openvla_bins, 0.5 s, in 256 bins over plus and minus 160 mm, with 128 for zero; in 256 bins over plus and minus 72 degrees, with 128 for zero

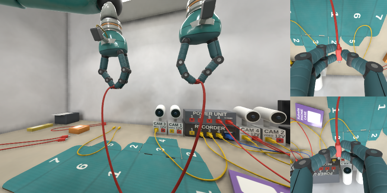R 133 -49 252, 2 99 14, -97 -1 26, 6, tips 0 -12 144, 12 11 146, -12 11 146. L -95 -41 310, 3 99 13, -97 0 25, 6, tips 0 13 145, 12 -12 146, -12 -10 147. Base. Head 7 0. Camera 1063, 0 -100 0

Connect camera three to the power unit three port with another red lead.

128 128 128 128 128 128 0 128 128 128 128 128 128 128 128 128 128 128 128 128 128 128 0 128 128 128 128 128 128 128 128 128 125 99 128 128 128
